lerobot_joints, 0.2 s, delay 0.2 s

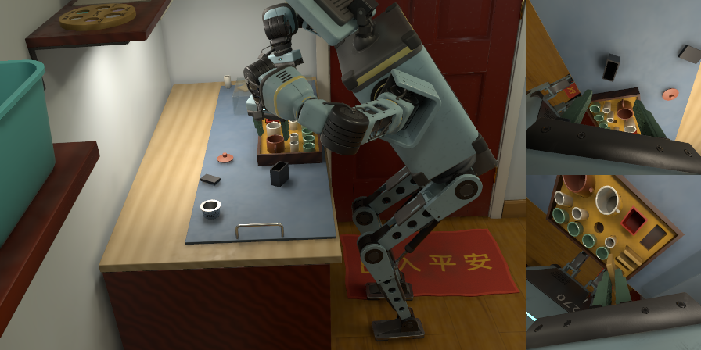R joints 144 35 -88 116 -54 86 30, 373 -81 168, -22 17 -96, 76 -59 -28, 8. L joints 149 61 -95 113 120 -94 119, 433 261 170, -10 -21 -97, 90 -43 0, 73. Torso joints 312. Base. Camera 359 1755 931, 7 -85 -52, -100 -3 -7
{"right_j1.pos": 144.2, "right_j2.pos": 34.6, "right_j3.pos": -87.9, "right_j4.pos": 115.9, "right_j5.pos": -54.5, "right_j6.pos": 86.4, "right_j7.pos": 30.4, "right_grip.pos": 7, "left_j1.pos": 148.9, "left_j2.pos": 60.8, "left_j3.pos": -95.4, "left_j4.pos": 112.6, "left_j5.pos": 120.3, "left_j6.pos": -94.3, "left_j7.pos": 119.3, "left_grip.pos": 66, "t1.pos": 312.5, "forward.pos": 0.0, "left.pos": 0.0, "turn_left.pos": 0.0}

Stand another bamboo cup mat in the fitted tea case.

{"right_j1.pos": 143.6, "right_j2.pos": 32.2, "right_j3.pos": -85.9, "right_j4.pos": 125.2, "right_j5.pos": -63.0, "right_j6.pos": 91.0, "right_j7.pos": 13.7, "right_grip.pos": 0, "left_j1.pos": 151.2, "left_j2.pos": 70.5, "left_j3.pos": -97.0, "left_j4.pos": 116.5, "left_j5.pos": 108.8, "left_j6.pos": -102.7, "left_j7.pos": 109.0, "left_grip.pos": 66, "t1.pos": 312.1, "forward.pos": -0.1, "left.pos": 0.2, "turn_left.pos": 0.0}
